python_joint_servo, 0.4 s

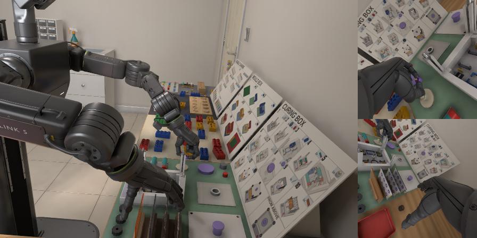R joints -35 108 24 80 131 -51 -43, 519 -485 166, 0 0 -100, 87 49 0, 81, tips 13 -10 103, 18 89 104, 3 90 105, -11 90 102, -24 88 86. L joints 82 5 -94 73 51 -63 64, 601 -93 57, 1 0 -100, -97 26 -1, 3, tips 15 -27 90, 16 -49 92, 6 -37 56, -8 -35 50, -18 -34 45. Torso joints 634. Base. Camera 558 -903 515, 0 93 -36, 100 3 8
right.servo_j([-0.603, 1.877, 0.415, 1.392, 2.288, -0.892, -0.752])
right.gripper.move(0.081)
right.move_thumb(0.013, -0.010, 0.103)
right.move_index(0.018, 0.089, 0.104)
right.move_middle(0.003, 0.090, 0.105)
right.move_ring(-0.011, 0.090, 0.102)
right.move_little(-0.024, 0.088, 0.086)
left.servo_j([1.437, 0.080, -1.634, 1.270, 0.886, -1.106, 1.108])
left.gripper.move(0.003)
left.move_thumb(0.015, -0.027, 0.090)
left.move_index(0.016, -0.049, 0.092)
left.move_middle(0.006, -0.037, 0.056)
left.move_ring(-0.008, -0.035, 0.050)
left.move_little(-0.018, -0.034, 0.045)
torso.move(0.634)
base.move(0.000, 0.000, 0.000)

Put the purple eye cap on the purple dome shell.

right.servo_j([-0.601, 1.877, 0.414, 1.392, 2.287, -0.893, -0.751])
left.servo_j([1.491, 0.180, -1.592, 1.351, 1.106, -0.981, 0.685])
left.gripper.move(0.000)
left.move_thumb(0.015, -0.031, 0.089)
left.move_index(0.016, -0.045, 0.090)
left.move_middle(0.006, -0.037, 0.057)
left.move_little(-0.018, -0.034, 0.046)
